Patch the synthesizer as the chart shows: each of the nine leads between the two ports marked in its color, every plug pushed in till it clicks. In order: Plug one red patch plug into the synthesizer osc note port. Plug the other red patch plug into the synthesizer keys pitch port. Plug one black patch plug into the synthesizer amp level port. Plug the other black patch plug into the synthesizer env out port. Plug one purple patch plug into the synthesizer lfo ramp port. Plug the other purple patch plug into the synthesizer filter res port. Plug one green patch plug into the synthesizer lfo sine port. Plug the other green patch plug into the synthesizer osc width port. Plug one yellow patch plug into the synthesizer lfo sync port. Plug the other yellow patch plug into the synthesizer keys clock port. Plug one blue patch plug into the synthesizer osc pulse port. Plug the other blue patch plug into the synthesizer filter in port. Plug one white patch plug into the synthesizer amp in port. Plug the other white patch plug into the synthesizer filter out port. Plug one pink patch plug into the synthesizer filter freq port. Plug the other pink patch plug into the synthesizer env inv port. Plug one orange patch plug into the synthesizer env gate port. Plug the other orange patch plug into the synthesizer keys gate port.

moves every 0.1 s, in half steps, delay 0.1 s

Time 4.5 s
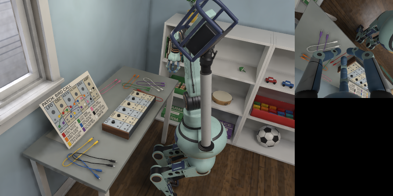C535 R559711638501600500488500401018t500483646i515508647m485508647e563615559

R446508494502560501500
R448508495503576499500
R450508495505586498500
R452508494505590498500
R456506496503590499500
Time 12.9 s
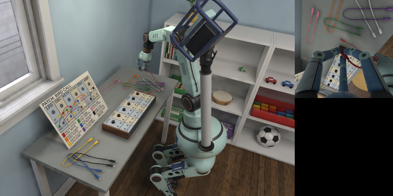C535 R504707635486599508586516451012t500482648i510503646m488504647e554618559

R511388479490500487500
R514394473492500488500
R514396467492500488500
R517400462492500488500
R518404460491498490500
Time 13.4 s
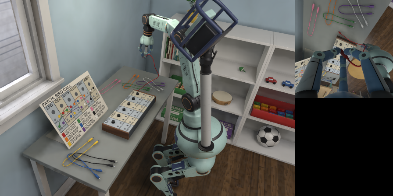C535 R508678628497600501587503450012t500482648i510503646m488504647e557616555

R518412460493498490500
R515428465494500493500
R510446472495500496500
R506464481497500497500
R503476488497500497500
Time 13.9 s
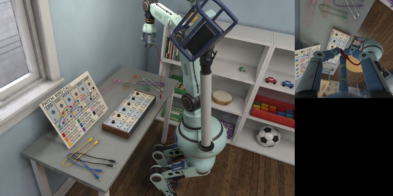C535 R512658619503600496587495451012t500482648i510503646m488504647e559615553

R502486495
R501494498
R501496498
hold
R500500500
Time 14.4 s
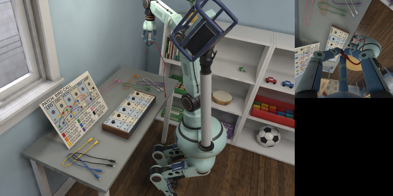C535 R513652617505600495587493451012t500482648i510503646m488504647e558616553

hold
hold
hold
hold
hold
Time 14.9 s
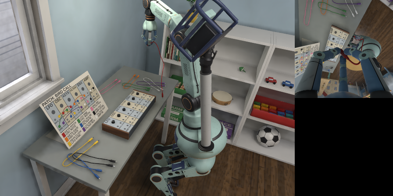C535 R513652617505600495587493451012t500482648i510503646m488504647e558616553

hold
hold
hold
hold
hold
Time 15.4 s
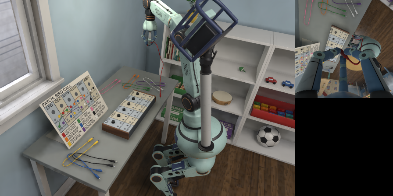C535 R513652617505600495587493451012t500482648i510503646m488504647e558616553

hold
hold
hold
hold
hold
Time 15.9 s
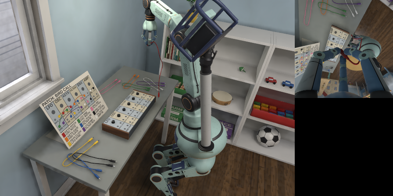C535 R513652617505600495587493451012t500482648i510503646m488504647e558616553

hold
hold
hold
hold
hold
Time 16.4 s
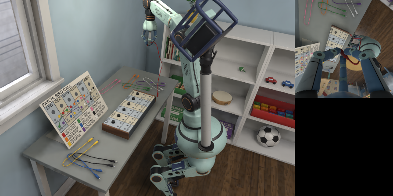C535 R513652617505600495587493451012t500482648i510503646m488504647e558616553

hold
hold
hold
hold
hold
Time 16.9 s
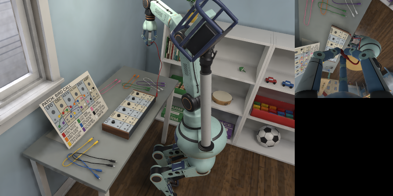C535 R513652617505600495587493451012t500482648i510503646m488504647e558616553

hold
hold
hold
hold
hold
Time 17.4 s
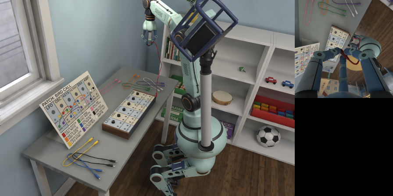C535 R513652617505600495587493451012t500482648i510503646m488504647e558616553

hold
hold
hold
hold
hold
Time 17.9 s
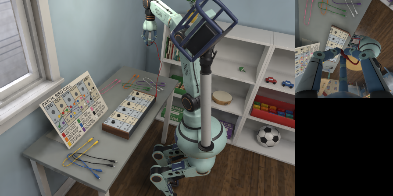C535 R513652617505600495587493451012t500482648i510503646m488504647e558616553

hold
hold
hold
R499500497500498500500
R495500491500494500500
R490500483500486500500
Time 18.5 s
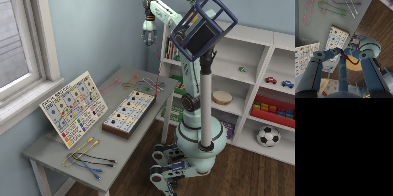C535 R512652616505600495587493452012t500482648i510503646m488504647e559616553

R483500473500476500500
R480500465500468500500
R478500460500462500500
R477498457500456500500
R474500454499450502500
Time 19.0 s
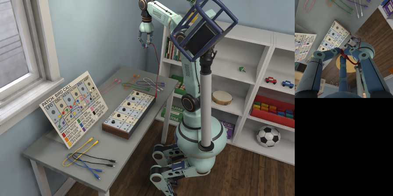C535 R508653609506600497596493474012t500482648i510503646m488504647e560615549

R470500448497442501500
R466500439498434499500
R460500432499424502500
R459498430499416502500
R461498429497412501500
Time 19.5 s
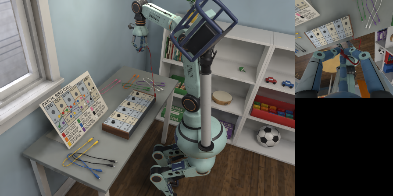C535 R498652592507600501592494538012t500482648i510503646m488504647e562614545

R462500433497412501500
R466500439495414502500
R467500440495412502500
R467500442496412500500
R467500442496412500500
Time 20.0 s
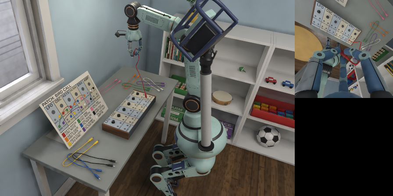C535 R488652574504600503532496595012t500482648i510503646m488504647e564613543

R468500444494412499500
R469500445495412498500
R469502447495412496500
R469500447495412496500
R469500447495412496500
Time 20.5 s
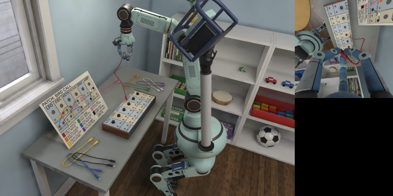C535 R479652559505600503451500587012t500482648i510503646m488504647e559615544

R470500448496414494500
R470502448497412492500
R470502448499414493500
R470500448499412493500
R470500448501412492500
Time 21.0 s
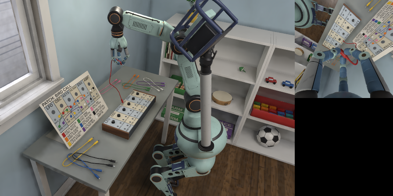C535 R471652545508600506403506522012t500482648i510503646m488504647e549618543

R470500448504412491500
R471500446506412492500
R471502446508412492500
R469502445510412493500
R471500446510414493500
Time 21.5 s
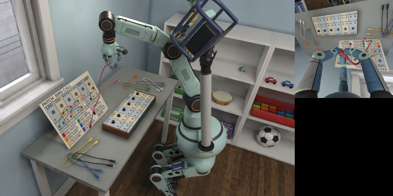C535 R463652532507598516415514450012t500482648i510503646m488504647e538623537

R472500444512414497500
R472500444513414499500
R472500444515414500500
R470500443514414502500
R469500441515412506500
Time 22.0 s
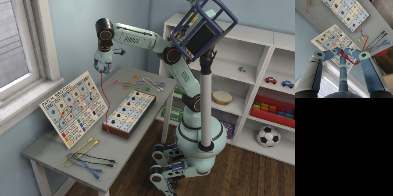C535 R454652516489595529486528405012t500482648i510503646m488504647e535626528

R469500441513412510500
R470500439512412512500
R468500438511416514500
R465500436510418517500
R464500438507422518500
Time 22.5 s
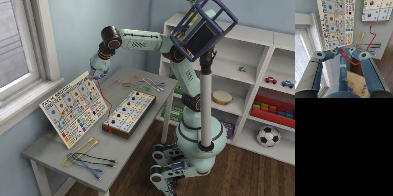C535 R444653499459589520556541428012t500482648i510503646m488504647e541623527

R468500444506430516500
R470498448503436514500
R471500450500442515500
R475500458500450515500
R477500464499456513500
